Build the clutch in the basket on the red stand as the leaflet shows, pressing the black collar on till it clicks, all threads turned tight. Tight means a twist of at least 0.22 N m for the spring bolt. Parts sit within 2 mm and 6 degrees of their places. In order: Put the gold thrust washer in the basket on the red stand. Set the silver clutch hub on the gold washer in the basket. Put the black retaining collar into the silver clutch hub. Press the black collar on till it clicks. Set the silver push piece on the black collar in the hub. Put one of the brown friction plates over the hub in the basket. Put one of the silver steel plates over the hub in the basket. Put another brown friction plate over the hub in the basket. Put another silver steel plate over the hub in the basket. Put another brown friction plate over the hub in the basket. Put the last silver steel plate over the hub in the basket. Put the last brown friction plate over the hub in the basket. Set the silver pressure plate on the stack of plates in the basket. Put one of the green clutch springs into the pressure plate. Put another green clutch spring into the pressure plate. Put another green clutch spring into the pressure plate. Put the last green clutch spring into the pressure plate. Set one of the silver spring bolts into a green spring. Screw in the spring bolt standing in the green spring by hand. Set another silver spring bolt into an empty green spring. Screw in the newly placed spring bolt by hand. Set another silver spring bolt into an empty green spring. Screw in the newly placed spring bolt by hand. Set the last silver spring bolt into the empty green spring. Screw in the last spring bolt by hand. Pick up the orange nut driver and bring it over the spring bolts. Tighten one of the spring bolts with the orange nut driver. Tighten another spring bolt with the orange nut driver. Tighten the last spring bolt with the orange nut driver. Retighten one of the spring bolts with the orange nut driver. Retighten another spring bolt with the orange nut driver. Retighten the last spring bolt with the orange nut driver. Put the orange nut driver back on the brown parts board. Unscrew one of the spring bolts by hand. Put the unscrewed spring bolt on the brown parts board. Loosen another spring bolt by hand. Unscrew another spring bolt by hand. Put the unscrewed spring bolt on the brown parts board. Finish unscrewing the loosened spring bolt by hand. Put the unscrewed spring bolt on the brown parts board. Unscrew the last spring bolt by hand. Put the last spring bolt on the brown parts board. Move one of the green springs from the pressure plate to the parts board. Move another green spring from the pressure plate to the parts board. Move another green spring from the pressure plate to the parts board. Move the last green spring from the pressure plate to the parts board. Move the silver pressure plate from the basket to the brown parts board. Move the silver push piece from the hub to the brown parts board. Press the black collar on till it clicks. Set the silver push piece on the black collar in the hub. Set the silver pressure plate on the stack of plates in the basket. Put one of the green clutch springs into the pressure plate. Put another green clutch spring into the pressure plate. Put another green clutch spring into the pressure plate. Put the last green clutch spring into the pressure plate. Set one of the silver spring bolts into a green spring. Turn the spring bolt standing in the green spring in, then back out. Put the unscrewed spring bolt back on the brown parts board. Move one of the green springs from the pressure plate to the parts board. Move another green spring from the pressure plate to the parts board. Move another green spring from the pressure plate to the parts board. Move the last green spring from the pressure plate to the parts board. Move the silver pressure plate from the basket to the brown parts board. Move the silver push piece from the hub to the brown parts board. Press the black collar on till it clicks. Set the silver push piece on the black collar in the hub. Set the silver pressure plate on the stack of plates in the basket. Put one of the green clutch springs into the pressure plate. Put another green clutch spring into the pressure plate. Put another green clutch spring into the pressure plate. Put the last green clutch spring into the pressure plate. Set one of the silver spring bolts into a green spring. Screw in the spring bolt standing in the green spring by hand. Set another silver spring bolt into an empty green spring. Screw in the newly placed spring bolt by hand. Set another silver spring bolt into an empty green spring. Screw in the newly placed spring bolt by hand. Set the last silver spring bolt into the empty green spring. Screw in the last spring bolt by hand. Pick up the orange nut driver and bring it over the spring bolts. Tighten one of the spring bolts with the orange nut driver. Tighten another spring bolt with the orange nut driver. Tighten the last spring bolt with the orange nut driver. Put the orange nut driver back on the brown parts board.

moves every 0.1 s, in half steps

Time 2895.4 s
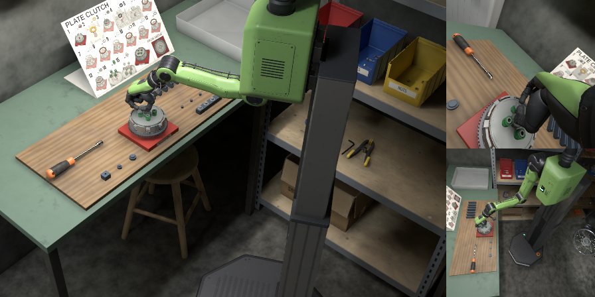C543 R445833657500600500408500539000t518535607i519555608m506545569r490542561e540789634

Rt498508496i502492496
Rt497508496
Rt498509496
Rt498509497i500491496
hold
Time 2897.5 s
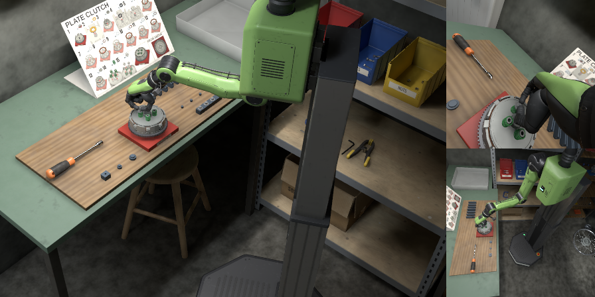C543 R445833657500600500408500539000t516535607i519556609m506545569r490541561e540789634

Rt498509496
hold
Ri499491496
Rt498502499i501498499
Rt497500499i502500499
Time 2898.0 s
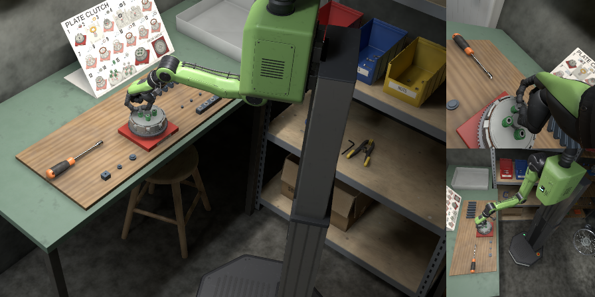C543 R445833657500600500408500539000t511537606i526553609m506545569r490541561e539789634

Rt496498500i502503500
R500500500500500500500t499498500i502503500
Rt503497500i498504500
Rt508497500i493504500
Rt510497500i491504500
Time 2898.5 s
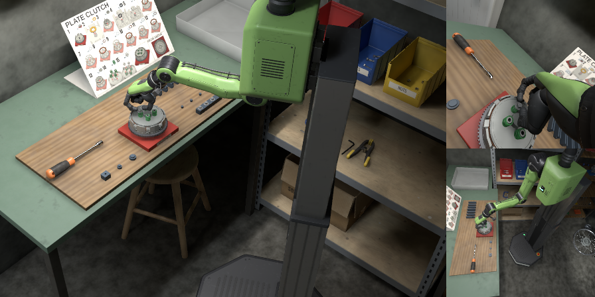C543 R445833657500600500408500539002t512534606i524558608m506545569r490541561e539789634

Rt507499500i494501500
Rt504503499i498496499
Rt501506498i501491498
Rt500508498i501490497
Rt498507498i501492497
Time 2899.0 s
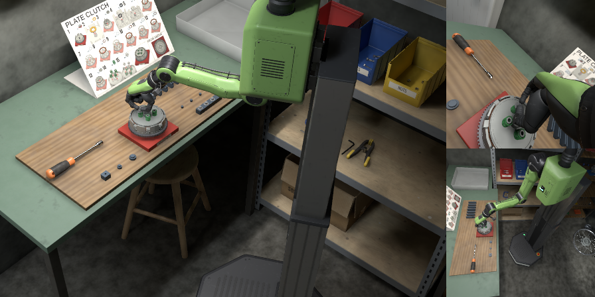C543 R445833657500600500408500539001t519534606i519556608m506544569r490541561e539789634

hold
Rt498508497
Rt498508496i502492496
Rt498508496i503492496
Rt498509496
Rt498509496i502491496
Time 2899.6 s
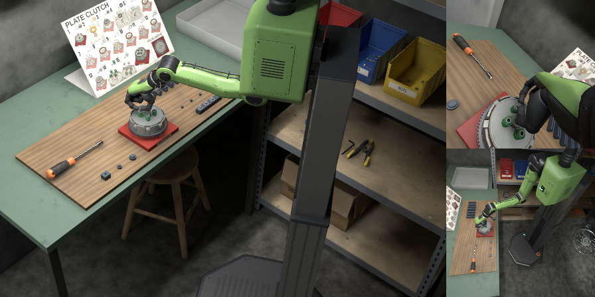C543 R445833657500600500408500539000t515535607i522556609m506545569r490541561e539789635

R500502498t499510496
Ri498491496
Rt498500499i501500499
Rt496498499i502502499
Ri503503499
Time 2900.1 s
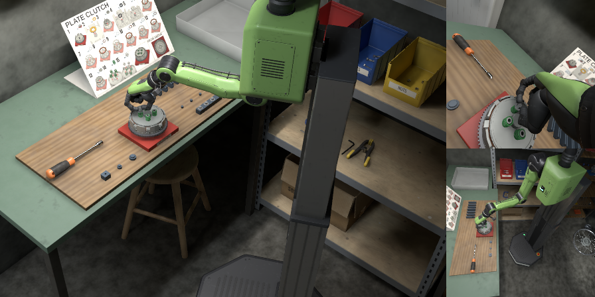C543 R445833657500600500408500539000t510537606i526554608m506545569r490541561e539789634

Rt501497500i500504500
Rt507497500i495505500
Rt510497500i491504500
Rt509499500i493502500
Rt505501500i496497500
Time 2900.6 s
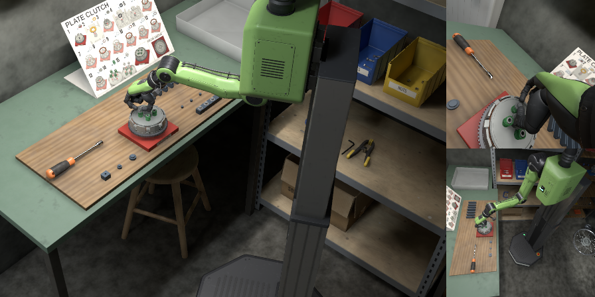C543 R445833657500600500408500539004t518533605i519560608m506545569r490541561e539789634

Rt502505499i500493499
Rt500508498i501490498
Rt498507498i501492497
hold
Rt498507497i502492496
Rt498508496
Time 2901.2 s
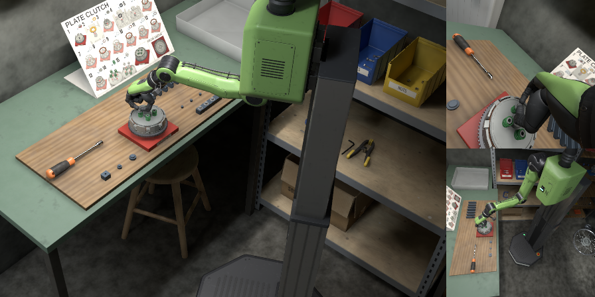C543 R445833657500600500408500539000t518535607i519556609m506544569r490541561e539789634

Rt497508496
Rt497509496i502491496
hold
hold
Rt499510496
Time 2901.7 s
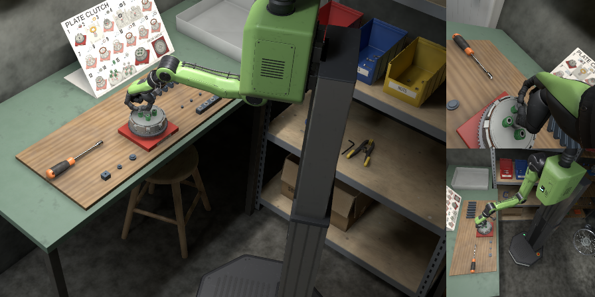C543 R445833657500600500408500539000t514535607i523555609m506545569r490541561e539789634

Rt496502499i502497499
Rt495500499i504500499
Rt495499499i504502499
Rt499498500i502503500
Rt504497500i497504500
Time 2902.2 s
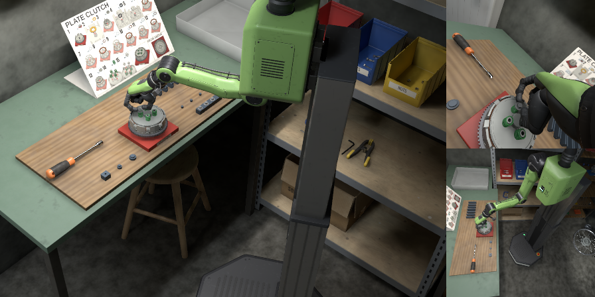C543 R445833657500600500408500539000t508536606i527556608m506545569r490541561e539789634

Rt509497500i492504500
Rt510497500i492503500
Rt507500499i495500499
Rt503503499i499495499
Rt500507498i500491497
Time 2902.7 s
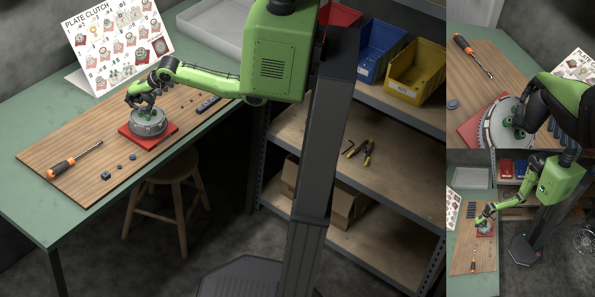C543 R445833657500600500408500539002t520534605i519558608m506545569r490541561e539789634

Rt500508498i501491497
Rt498507498i501492497
Rt498507497
Ri502492496
Rt497508496
Ri503492496
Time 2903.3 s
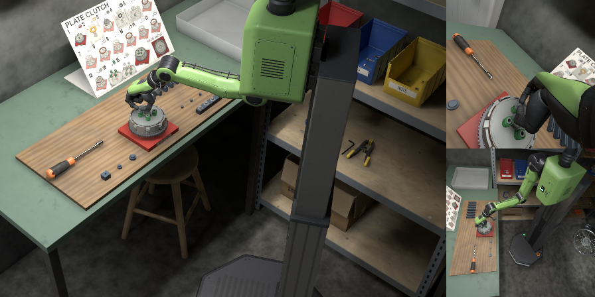C543 R445833657500600500408500539000t517535606i519556609m506544569r490541561e539789634

Rt497509496i502491496
hold
Rt499510497
Ri499491496
Rt496501499i503499499
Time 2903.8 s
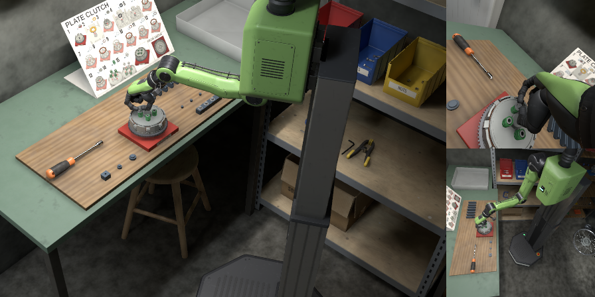C543 R445833657500600500408500539000t512537607i524554609m506545569r490541561e539789634

Rt495499499i504501499
Rt497498499i503503499
Rt502497500i499504500
Rt508497500i494505500
Rt510497500i491504500
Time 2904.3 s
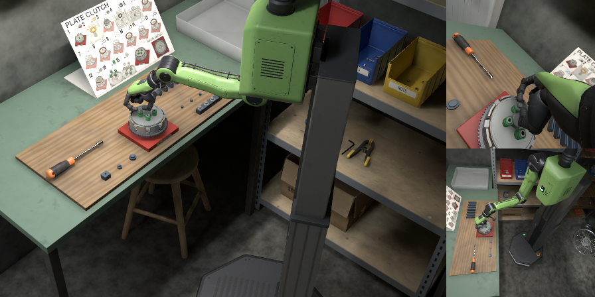C543 R445833657500600500408500539002t512535606i525558608m506545569r490541561e539789634

Rt508498500i493501500
Rt504502499i497497499
Rt501505498i500492498
Rt500508497i501490497
Rt498507498i501492498
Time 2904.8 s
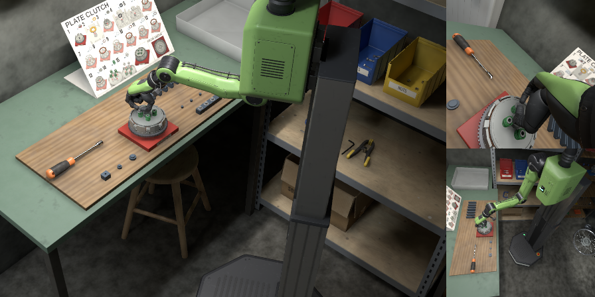C543 R445833657500600500408500539001t519534606i519556608m506544569r490541561e539789634

hold
Rt498508497
Rt498508496i502492496
hold
Rt498509496i503492496
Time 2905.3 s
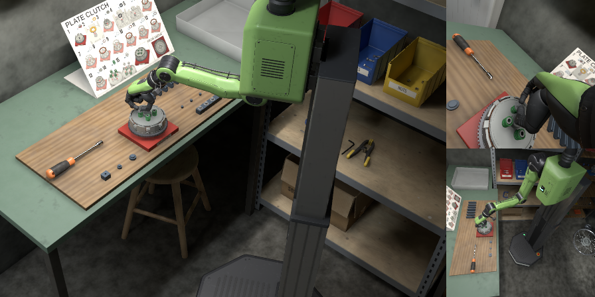C543 R445833657500600500408500539000t516535607i520556609m506544569r490541561e539789634

Ri502491496
Rt498510496
Ri499491496
Rt497501499i502498499
Rt496499499i504501499
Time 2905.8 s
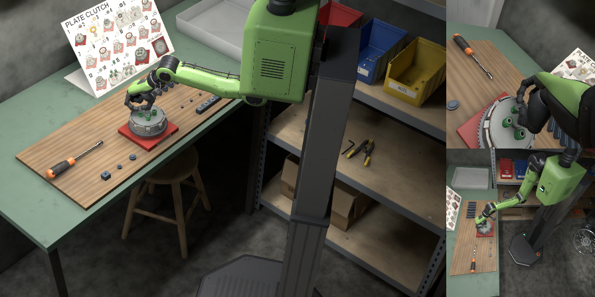C543 R445833657500600500408500539000t511537606i525553608m506545569r490541561e539789634

Ri503503499
Rt500498500i501504500
Rt505497500i496505500
Rt509497500i492504500
Rt509497500i492502500
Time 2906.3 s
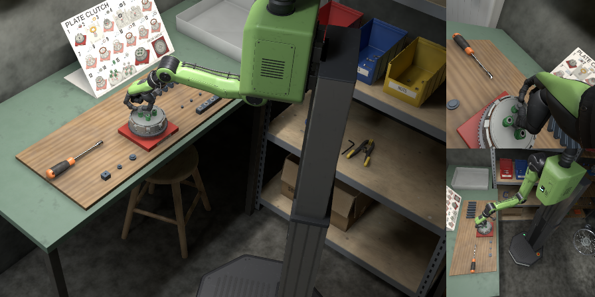C543 R445833657500600500408500539004t515533605i521560608m506545569r490541561e539789634

Rt506500500i495498500
Rt502504499i499494499
Rt500508498i501491497
Rt499508498i502491497
hold
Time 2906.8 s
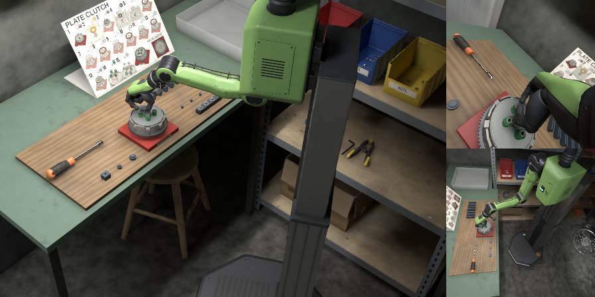C543 R445833657500600500408500539000t519535606i519556608m506544569r490541561e539789634

Rt498507497
Ri501492496
Rt497508496i501492496
Ri502492496
Rt498509496i502491496
Rt498509496
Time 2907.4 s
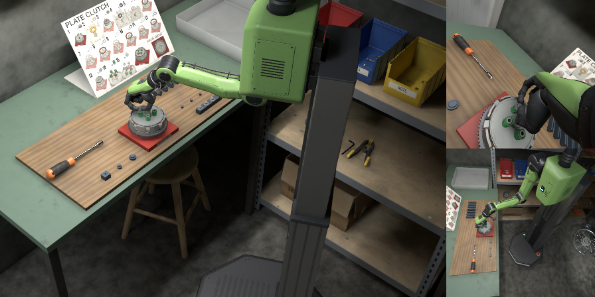C543 R445833657500600500408500539000t515536607i523555609m506545569r490541561e539789634

Ri499491496
Rt496502499i501498499
Rt495500499i502500499
Rt495499499i503503499
Rt498498500
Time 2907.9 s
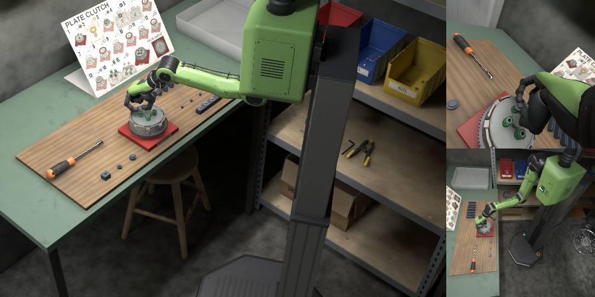C543 R445833657500600500408500539000t508536606i527555608m506545569r490541561e539789634

Rt503497500i498505500
Rt508497500i493504500
Rt510498500i491503500
Rt508500500i494500500
Rt504503499i498496499
